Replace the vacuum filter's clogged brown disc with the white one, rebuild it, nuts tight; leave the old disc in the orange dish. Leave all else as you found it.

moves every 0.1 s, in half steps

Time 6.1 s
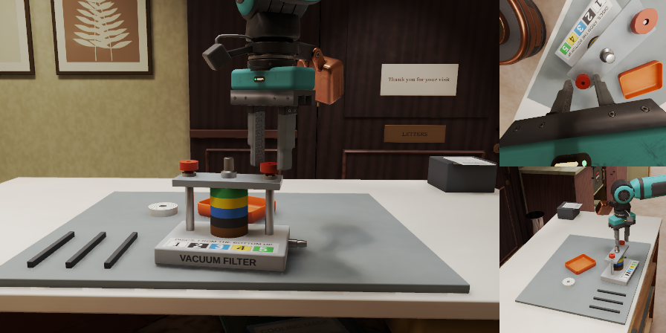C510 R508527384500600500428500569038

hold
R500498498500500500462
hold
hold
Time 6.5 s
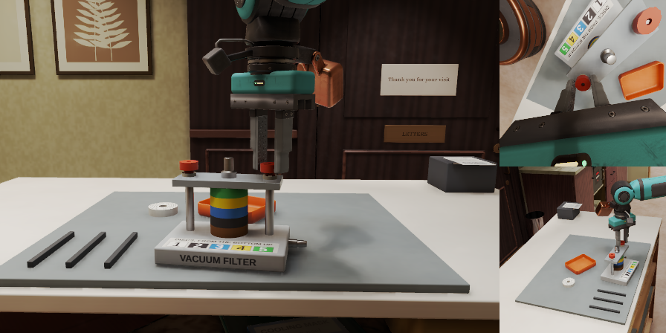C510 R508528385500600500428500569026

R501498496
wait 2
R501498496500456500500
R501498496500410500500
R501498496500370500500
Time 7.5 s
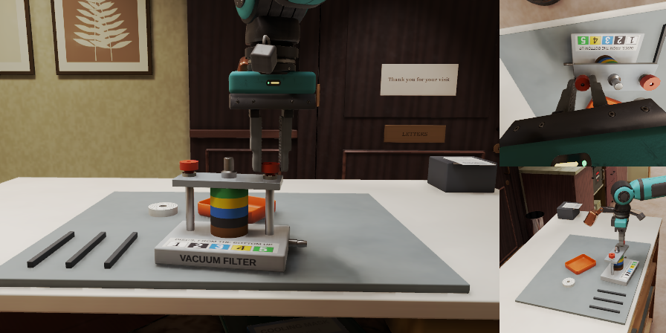C510 R508528385500600500401500483025

R501498496500346500500
R501498496500346500500
R503498496500346500500
R503498496500346500500
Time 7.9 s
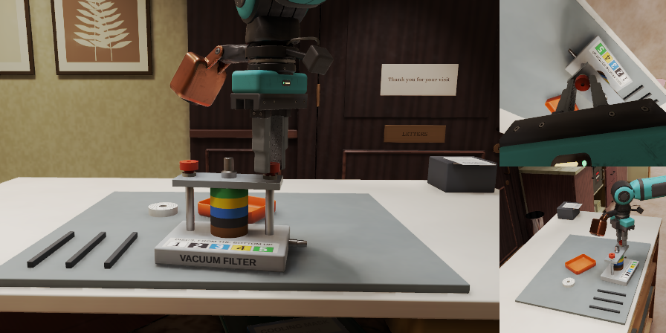C510 R507528385500600500444500417025

R503498496500346498500
R503498496500346498500
R501498496500348498500
R501498496498348498500
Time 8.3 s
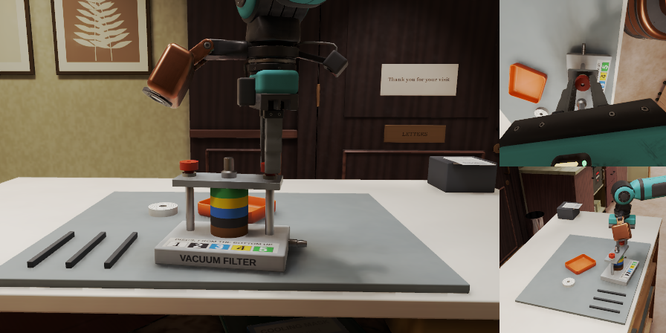C510 R508528384499600501522501402025

R501498496498346498500
R501498496498346498500
R503498496498346500500
R503498496498346500500
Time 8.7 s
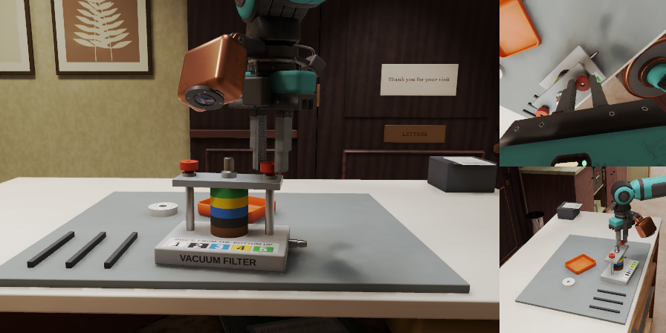C510 R508528384499600500586501448025

R503498496498354498500
R503498496500392498500
R501498496500436498500
hold
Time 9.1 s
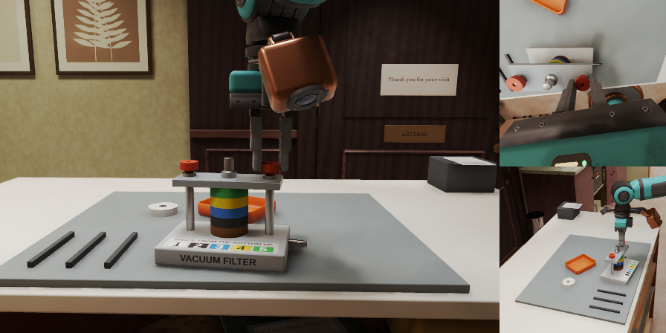C510 R508528384499600500600501509025

hold
hold
hold
R503498496500498500510
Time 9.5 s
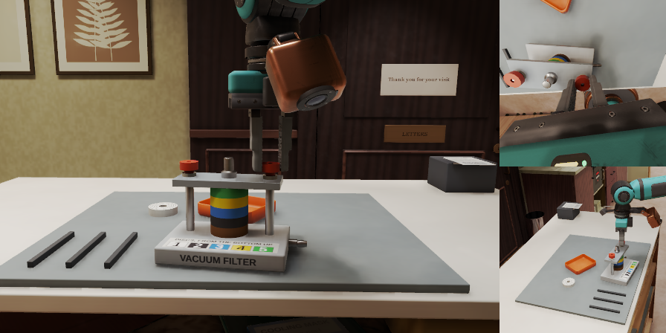C510 R508528384500600500599500513025

R503498496500500500509
R500498498500506500500
R500498500500546500500
R500498500500592500500
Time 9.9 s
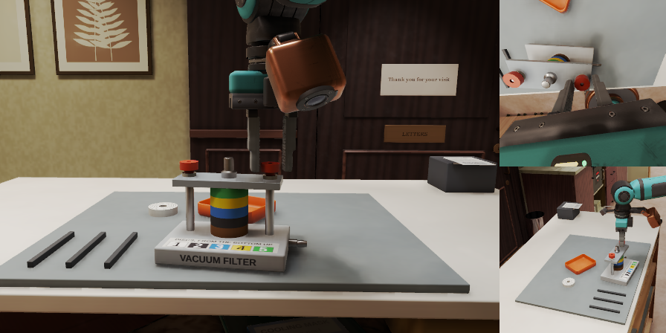C510 R508528384500600500599500512034

R500498498500630500500
R500496498500648500500
R500496498500654500500
R500496498500656500500
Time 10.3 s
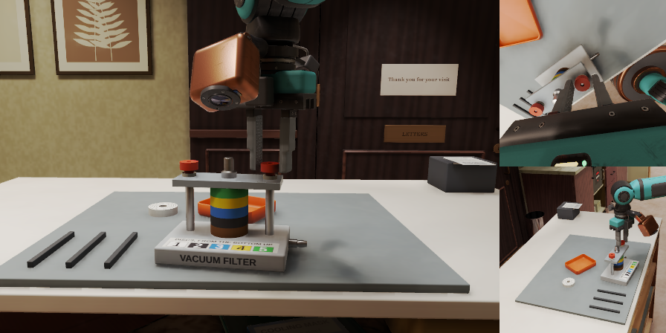C510 R508528384500600500581500442034

R500498498500656500500
R501498496502656502500
R500498498502656500500
R501498496502656500500
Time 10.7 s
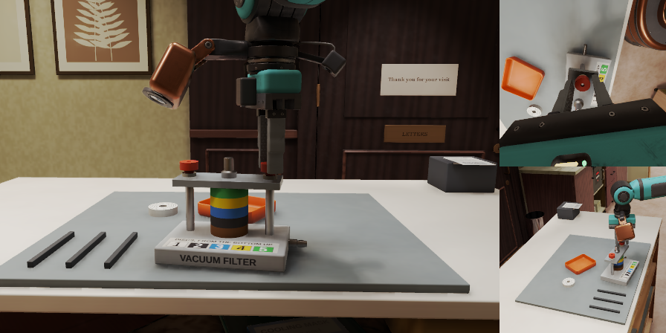C510 R508528384500600500512500401034

R500498498502656500500
R500498498502658500500
R500498498502658500500
R500496498502658500500
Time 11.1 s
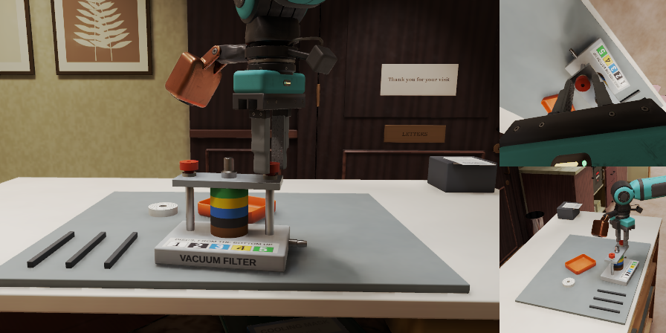C510 R508528384500600500434500425034

R500498498502656500500
R500498498500656500500
R500498498500656500500
R500498498500656500500
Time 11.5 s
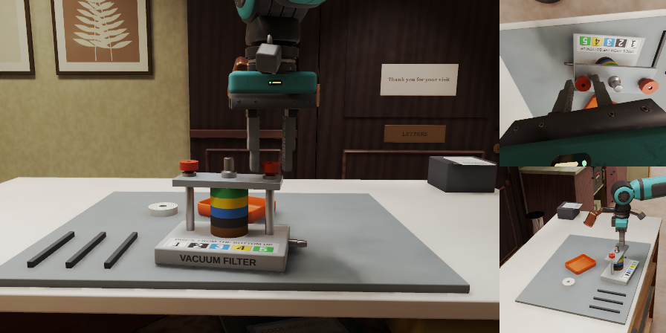C510 R508528384500600500400500498034

R500498498500656500500
R500496498500656500500
R500496498500656498500
R500496498500656498500
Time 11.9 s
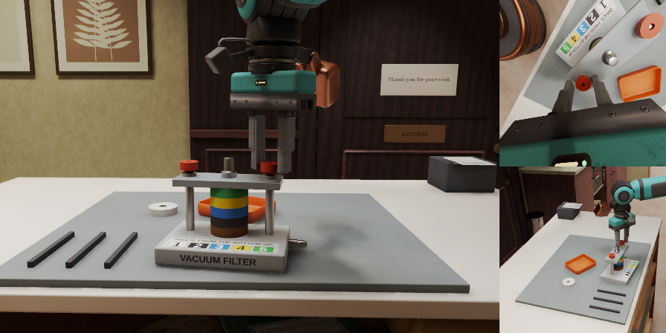C510 R508528384500600500431500572034

R500498498500656498500
R500498498500656500500
R500498498500658500500
R500498498500658500500
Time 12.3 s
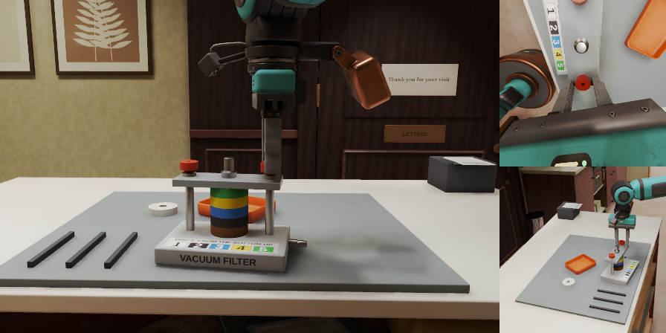C510 R508528384500600500507500600034

R500498498500658500500
R500498498500648500500
R500498498500610500500
hold
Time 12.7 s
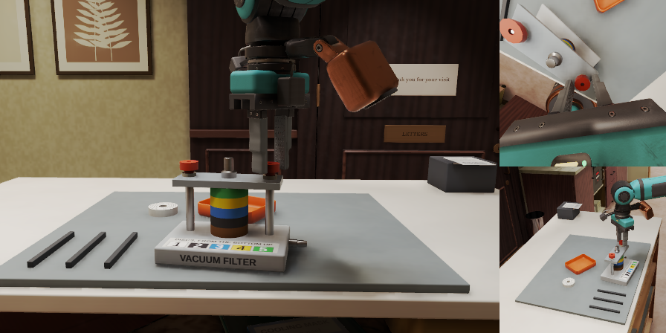C510 R508528384500600500576500565034

hold
R500498498500508502466
hold
hold
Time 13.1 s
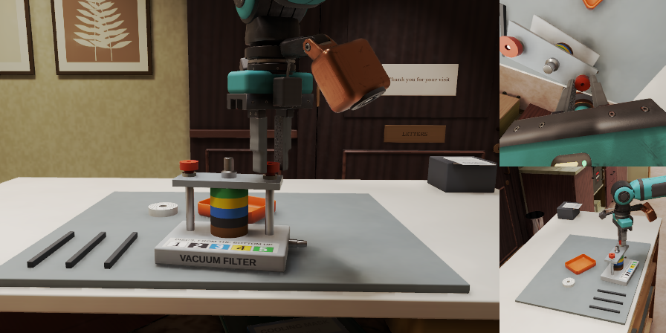C510 R508528384500600500583500556026

R500496498500500500500
R500496498500492500500
R500496498500454500500
R500496498500408500500
R500496498500370500500
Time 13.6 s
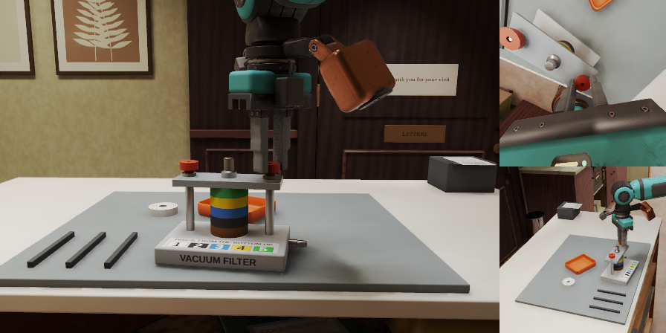C510 R508528384500600500572500569026

R500496498500352500500
R500496498500346500500
R500496498500344500500
R501496496500344500500
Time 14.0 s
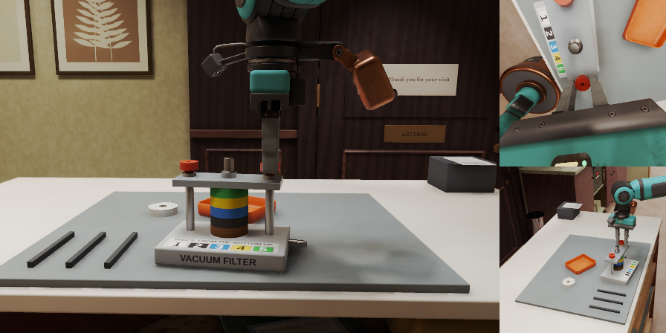C510 R508528384500600500501500600026

R501496496500344498500
R501496496500344498500
R501496496500344498500
R501496496500344500500
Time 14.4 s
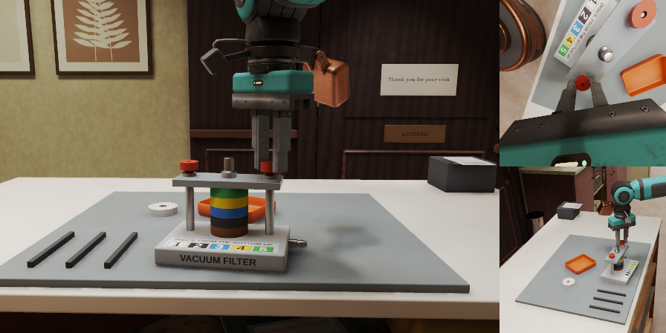C510 R508528385500600500427500568026

R501496496500344500500
R501496496500342500500
R501496496500342500500
R501496496500342500500
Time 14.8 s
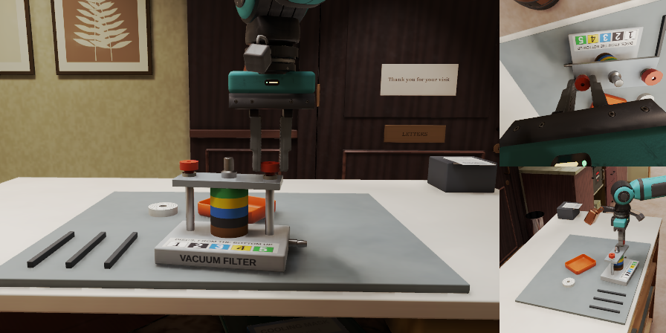C510 R508528385500600500400500502026

R501496496500344500500
R501496496500344500500
R503496496500344500500
R503496496500344498500
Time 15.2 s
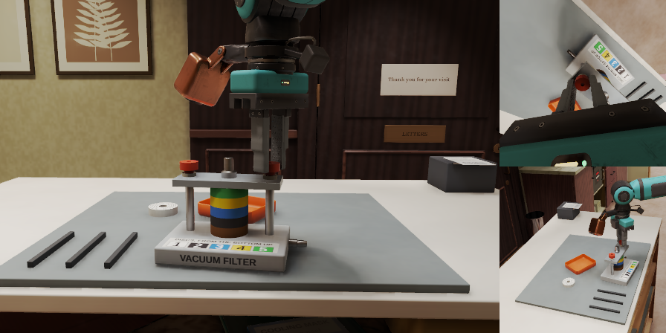C510 R507528385499600500439500421026

R503496496500344498500
R503496496500344498500
R503496496500342500500
R503496496500342500500
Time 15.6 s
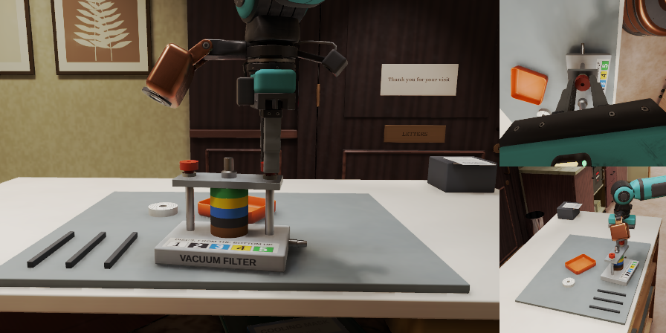C510 R507528384500600500518500402026

R503496496500342500500
R503496496500344500500
R503496496500344500500
R503496496500344500500
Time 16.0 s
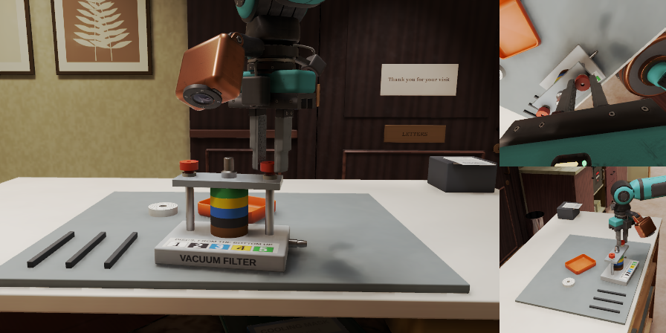C510 R507528384500600500585500447026

R502496498500352500500
R502496498500390500500
R502498498500434500500
hold
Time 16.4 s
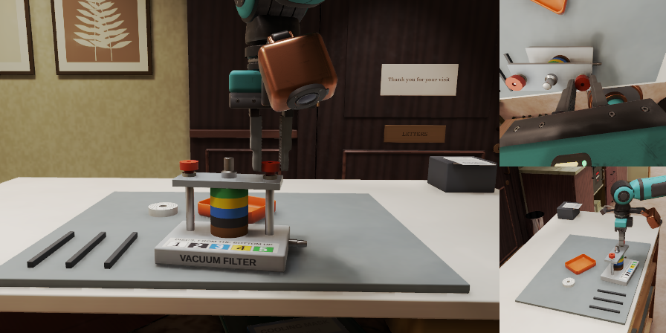C510 R508528384500600500600500507026

hold
hold
hold
R500498498500502500510
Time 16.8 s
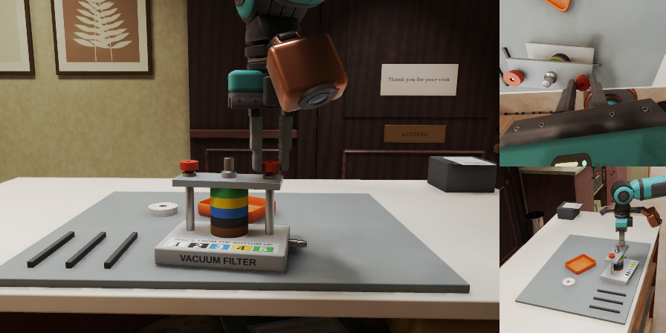C510 R508528384500600500599500514026

R500498498500502500508
hold
hold
R500498498500508500500
R500496498500546500500
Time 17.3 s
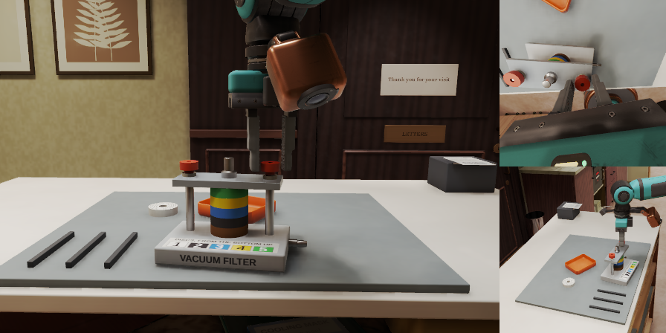C510 R508528384500600499599500513034

R500496498500592500500
R500496498500630500500
R500498498500648500500
R500498498500654500500
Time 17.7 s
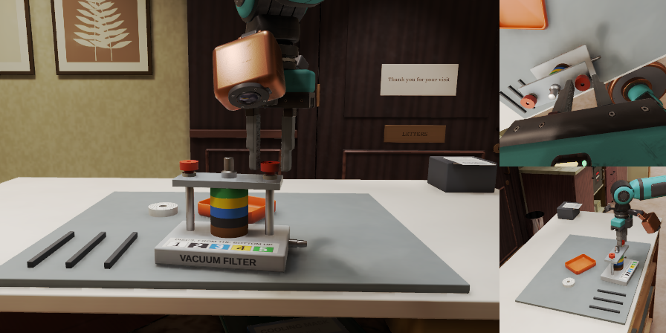C510 R508528384500600499595500469034

R500498498502656500500
R500498498502656500500
R501498496502656500500
R501498496502656500500
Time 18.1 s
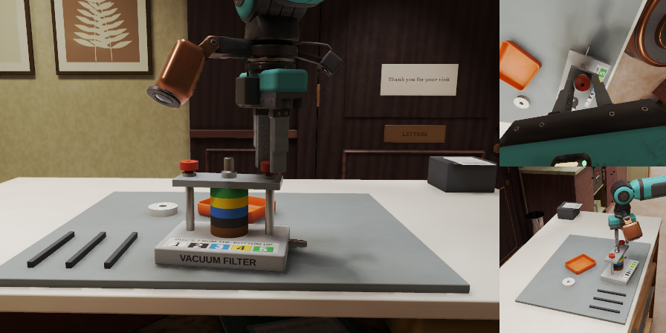C510 R508528384500600500532500405034

R500498498500656500500
R500498498500656500500
R500498498502656500500
R502498498502658500500
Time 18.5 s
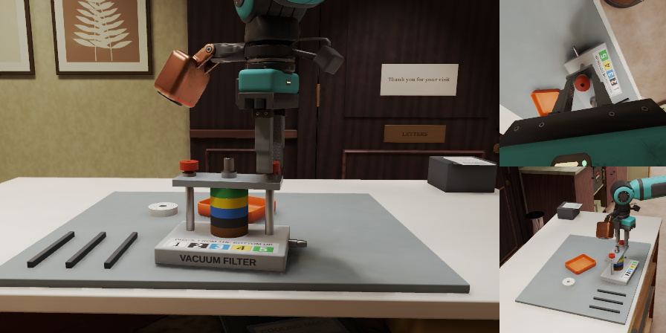C510 R508528384500600499452500413034

R500496498502658500500
R500496498502658500500
R500496498502656500500
R500498498500656500500
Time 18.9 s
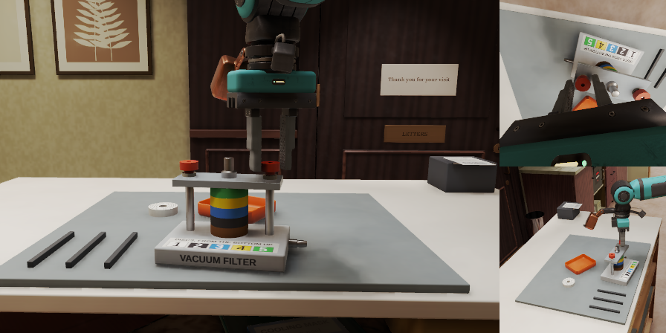C510 R508528384500600500403500478034

R500498498500656500500
R500498498500656500500
R500498498500656498500
R500498498500656498500
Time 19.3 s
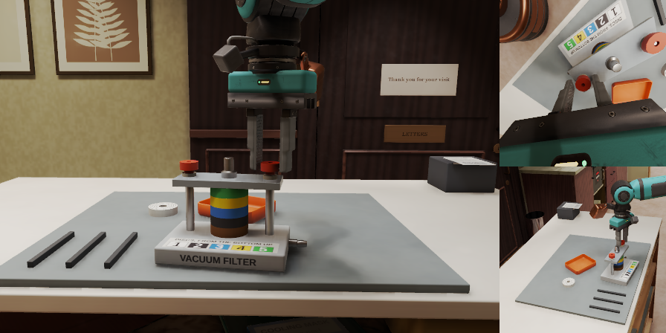C510 R508528384500600500418500557034

R500498498500656498500
R500498498500656500500
R500496498500656500500
R500496498500656500500
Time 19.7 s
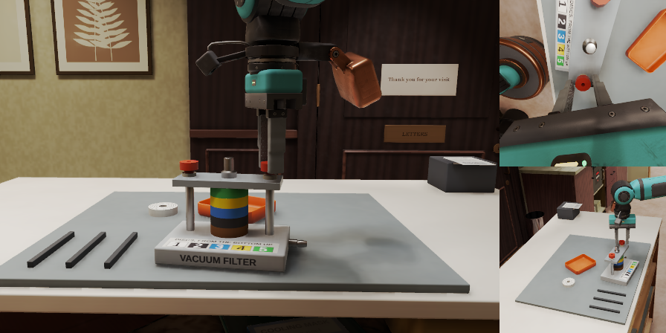C510 R508528384500600500486500599034

R500496498500658500500
R500498498500658500500
R500498498500650500500
R500498498500610500500
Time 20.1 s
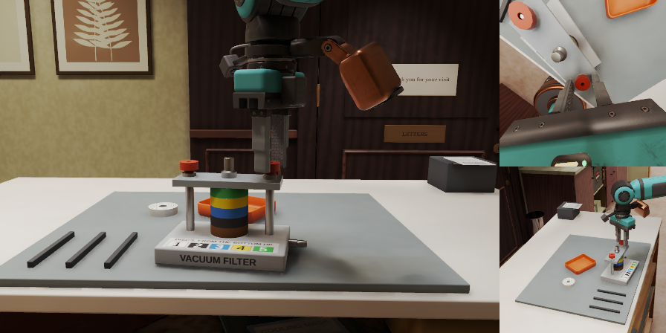C510 R508528384500600500564500577034

hold
R500498498500526502500
R500498498500508502466
hold
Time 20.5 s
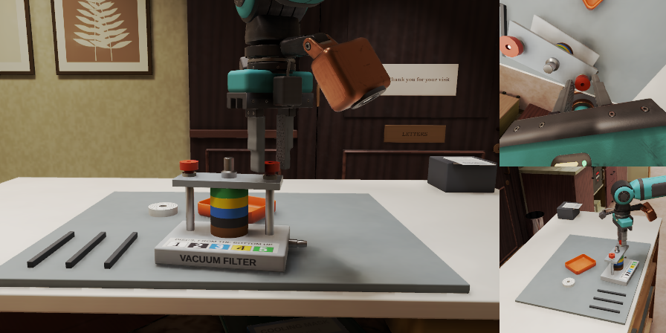C510 R508528384500600500583500556025

hold
hold
R500498498500492500500
R500498498500454500500
R500498498500408500500
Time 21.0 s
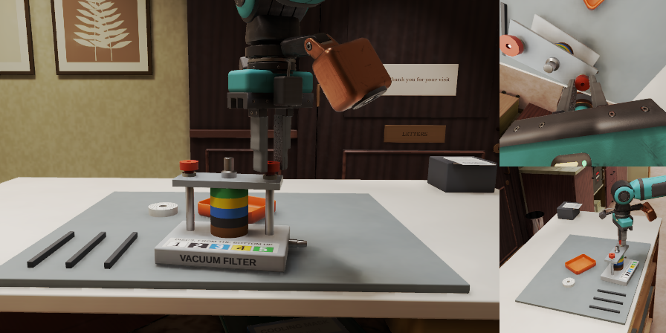C510 R508528384500600500580500559024

R500498498500370500500
R500498498500352500500
R500498498500346498500
R501498496500344498500
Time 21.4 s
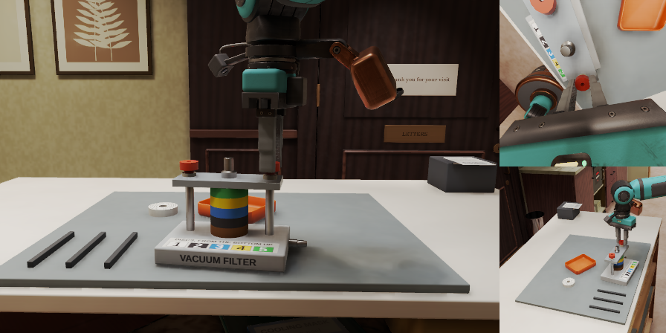C510 R508528384500600500522500598024

R501498496500344498500
R501498496500344498500
R501498496500344498500
R501498496500344500500
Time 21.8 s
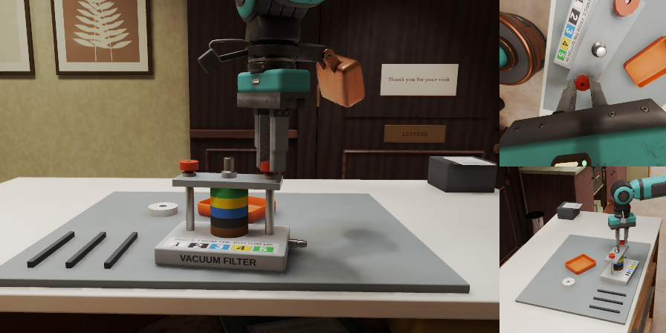C510 R508528385500600500442500582024

R501498496500344500500
R501498496500342500500
R501498496500342500500
R501498496500342500500
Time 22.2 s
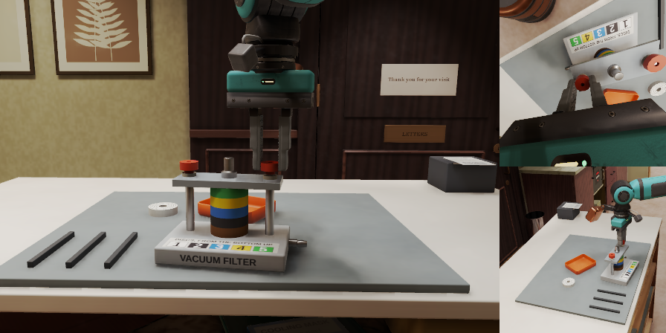C510 R508528385500600500403500523024

R501498494500344500500
R501498494500344500500
R501498494500344500500
R501498494500344500500
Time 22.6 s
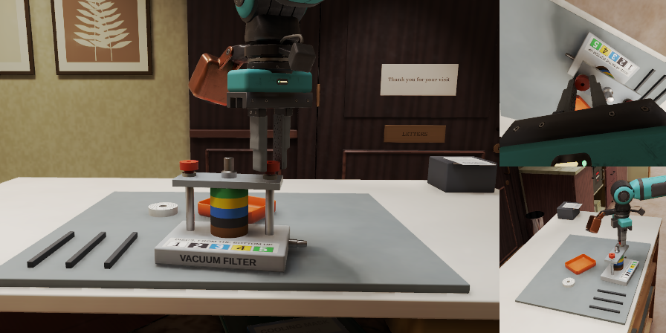C510 R507528385500600500424500435024

R503498496500344500500
R503498496500344500500
R503498496500342500500
R503498496500342500500
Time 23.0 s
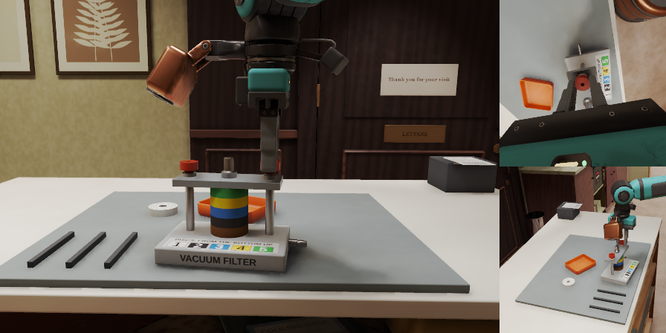C510 R507528384500600500497500400024

R503498496500342500500
R503498496500344500500
R503498496500344500500
R503498496500344500500
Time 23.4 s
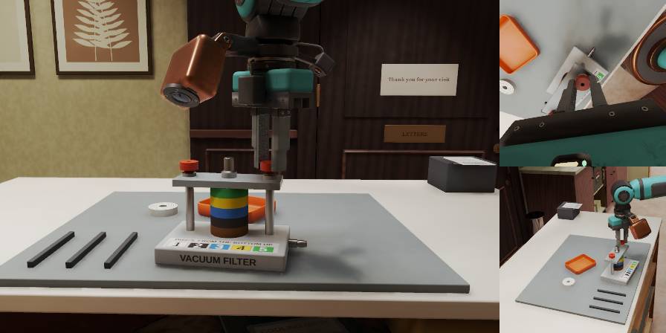C510 R507528384499600500572500431024

R503498496500344498500
R503498496500352498500
R502498498500390500500
R502498498500434500500
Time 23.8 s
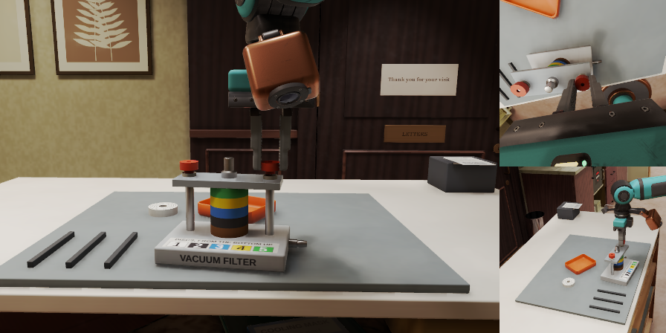C510 R508528384500600500600500494024

hold
hold
hold
hold
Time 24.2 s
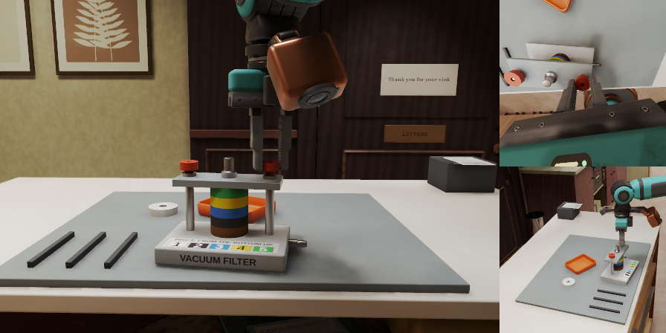C510 R508528384500600499599500514024

R500498498500500500510
hold
hold
hold
R500498498500508500500
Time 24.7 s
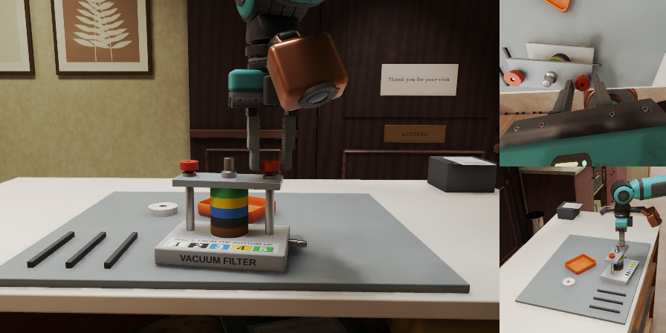C510 R508528384500600499599500514034

R500498498500548500500
R500498498500592500500
R500496498500630500500
R501496496500648500500
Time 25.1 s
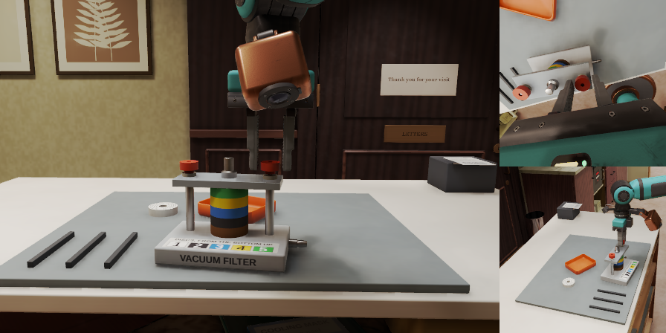C510 R508528384500600499598500479034

R501496496500654500500
R500498498500656500500
R500498498502656500500
R500498498502656500500
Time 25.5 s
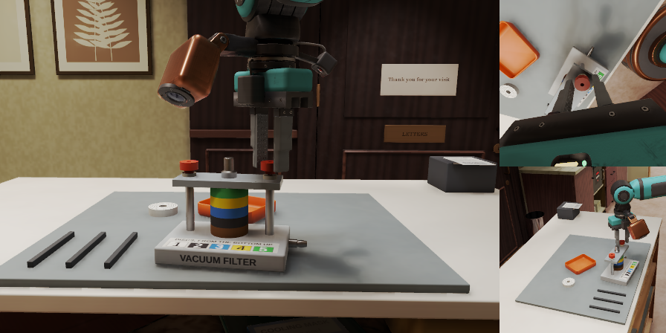C510 R508528384500600499551500414034

R500498498502656500500
R500498498500658500500
R500498498500658500500
R500498498500658500500
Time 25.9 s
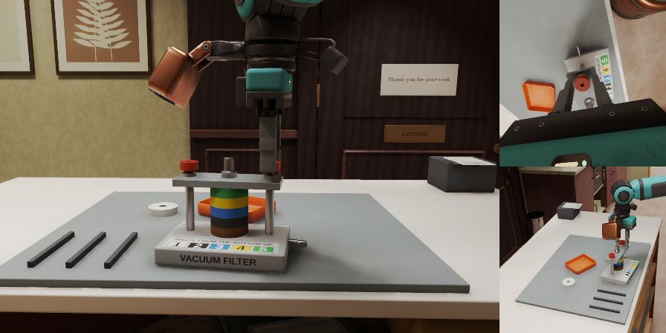C510 R508528384500600500470500405034

R500496498502656500500
R500496498502656500500
R500496498502656500500
R500498498500656500500
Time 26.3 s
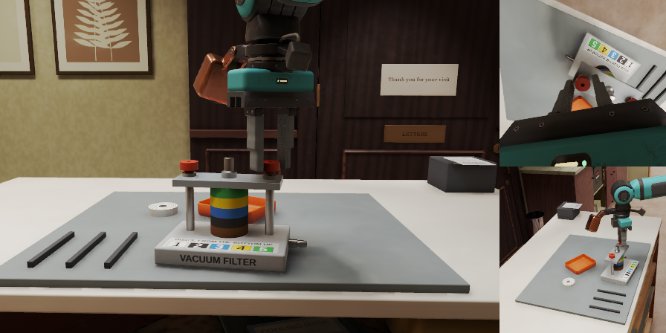C510 R508528384500600500414500449034

R500498498500656500500
R500498498500656498500
R500498498500656498500
R501498496500656498500
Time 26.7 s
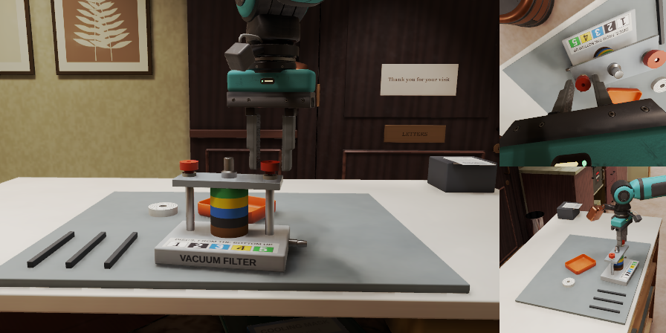C510 R508528384500600500404500529034

R500498498500656500500
R500498498500656500500
R500496498500658500500
R500498498500658500500
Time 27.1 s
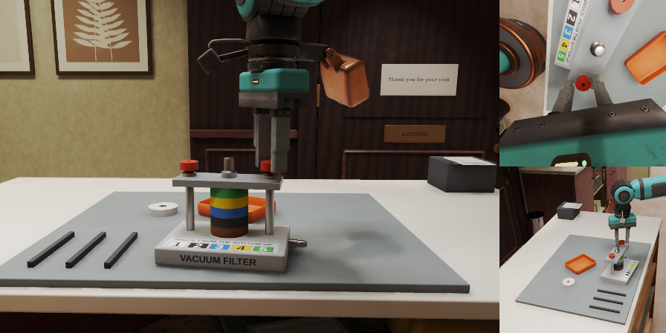C510 R508528384500600500456500590034

R500498498500658500500
R500498498500656500500
R500498498498656500500
R500496498498648500500
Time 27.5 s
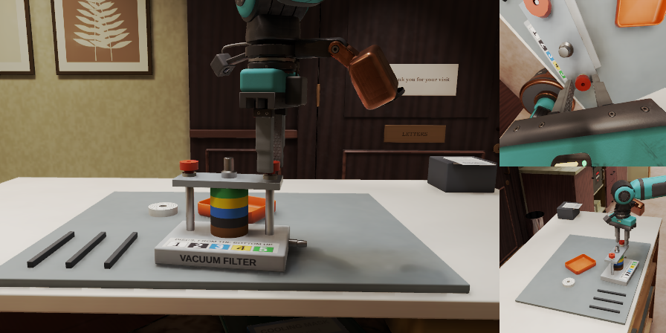C510 R508528384500600500538500593034

R500496498498610500500
R500498498500564500500
hold
R500498498500508500466
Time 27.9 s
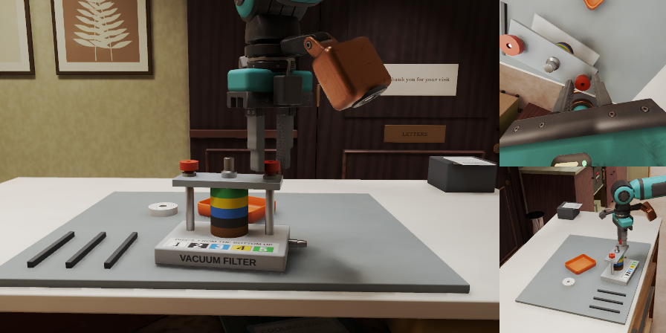C510 R508528384500600500582500557034

hold
hold
hold
R500498498500492500500
R500496498500454500500
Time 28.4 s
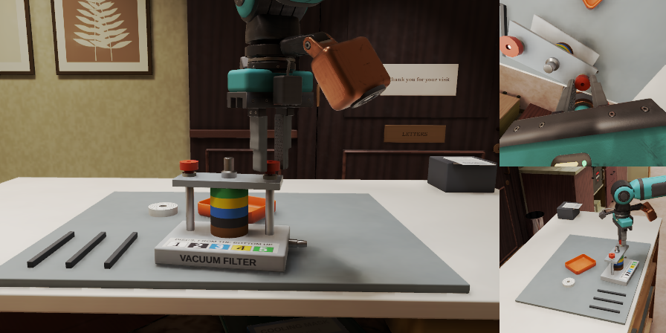C510 R508528384500600500583500556026

R500496498500408500500
R500496498500370500500
R500496498500352500500
R500496498500346500500
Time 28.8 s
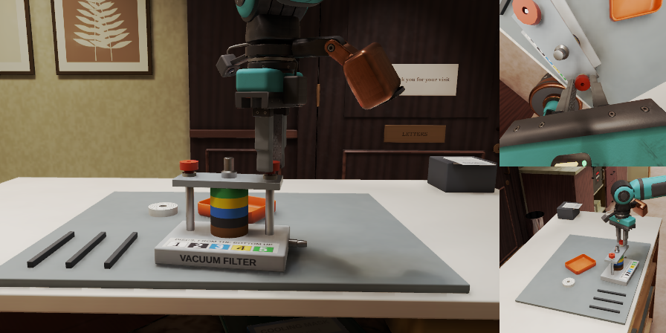C510 R508528384500600500541500591026

R498496498500344500500
R499496496500344500500
R499496496500344500500
R499496496500344500500
